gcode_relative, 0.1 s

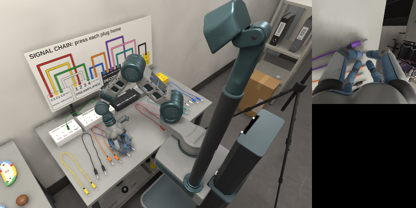R 335 234 40, -56 -2 -83, -61 69 39, 24, tips 0 -22 157, 21 0 158, 0 21 157, -22 0 157. Base. Camera -167 577 965, 47 -54 -70, -72 -69 6

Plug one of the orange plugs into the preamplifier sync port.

G91 G1 X-0.5 Y-0.5 Z-6.1 A0.0 B0.0 C0.0 S24.5
